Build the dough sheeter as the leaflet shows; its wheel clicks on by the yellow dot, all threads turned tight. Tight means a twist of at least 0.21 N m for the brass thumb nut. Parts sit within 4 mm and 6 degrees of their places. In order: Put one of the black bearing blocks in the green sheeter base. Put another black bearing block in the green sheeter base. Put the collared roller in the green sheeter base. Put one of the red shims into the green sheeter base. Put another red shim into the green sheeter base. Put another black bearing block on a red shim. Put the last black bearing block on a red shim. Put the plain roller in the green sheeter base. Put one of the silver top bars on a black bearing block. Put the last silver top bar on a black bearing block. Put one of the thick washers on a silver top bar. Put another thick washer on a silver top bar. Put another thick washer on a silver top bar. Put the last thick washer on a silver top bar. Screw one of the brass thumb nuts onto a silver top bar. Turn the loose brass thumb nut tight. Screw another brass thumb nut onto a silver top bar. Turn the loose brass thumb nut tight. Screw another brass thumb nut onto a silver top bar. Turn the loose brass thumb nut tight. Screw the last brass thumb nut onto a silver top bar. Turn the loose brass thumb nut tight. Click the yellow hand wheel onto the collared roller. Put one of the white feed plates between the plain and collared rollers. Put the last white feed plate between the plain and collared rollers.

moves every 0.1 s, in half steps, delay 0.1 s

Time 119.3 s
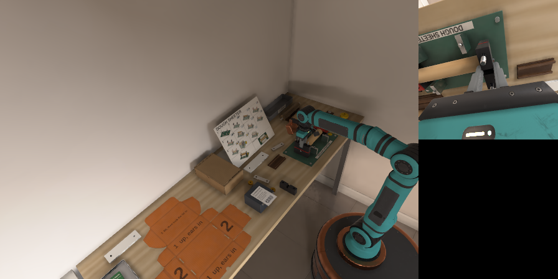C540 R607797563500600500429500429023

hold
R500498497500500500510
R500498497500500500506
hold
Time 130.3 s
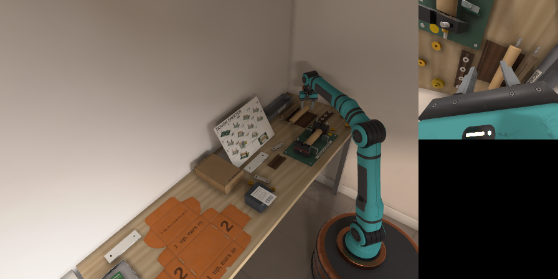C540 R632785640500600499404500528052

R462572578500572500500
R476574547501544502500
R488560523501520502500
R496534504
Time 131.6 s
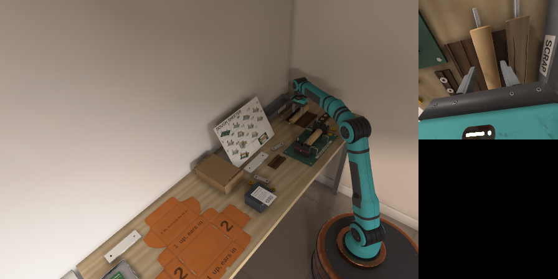C540 R623805656500600500429500570052

R501534499
R501524499
R500514497
R500506497
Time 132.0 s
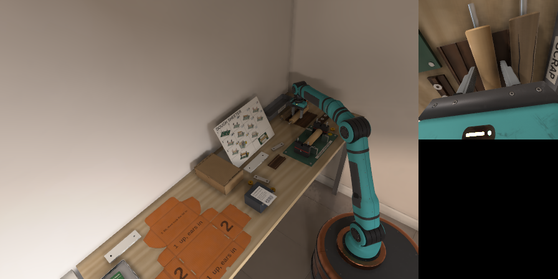C540 R623811656500600500429500570052

hold
hold
R503496497500500500481
hold
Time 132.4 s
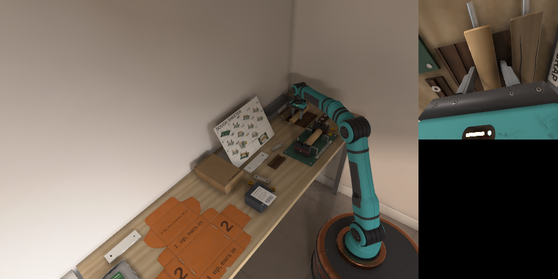C540 R623813656500600500429500570052

hold
hold
hold
R500496497500500500491
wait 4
R500494497
hold
hold
R501474496
R500448492
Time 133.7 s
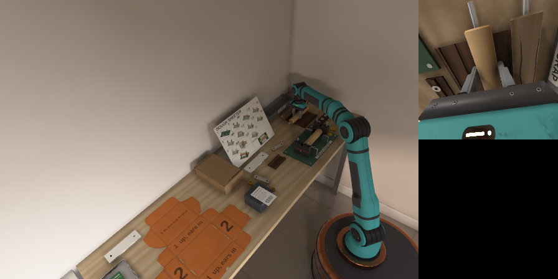C540 R623813656500600500429500570041

R502416473
R502394448503500500500
R500396415
R500408390504500501500
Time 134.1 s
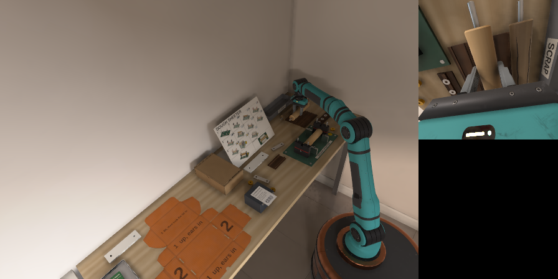C540 R623802652500600500429500570041

R500432370503500503500
R500446361504500504500
R500452359
R500454359504500504500
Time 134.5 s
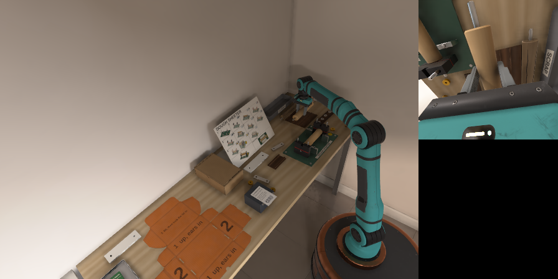C540 R623789632498600502429497570041

R500454359
R502456357504500504500
R500458356
R500466359503500503500
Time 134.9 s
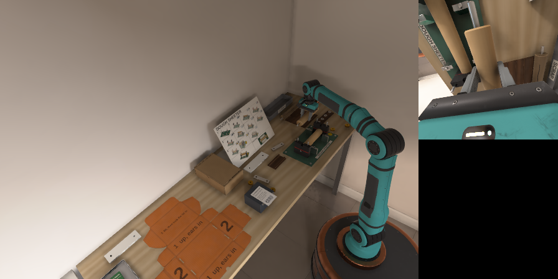C540 R623782607496600504429494570041

R501494371
R501524391501498501500
R500546426
R500550460
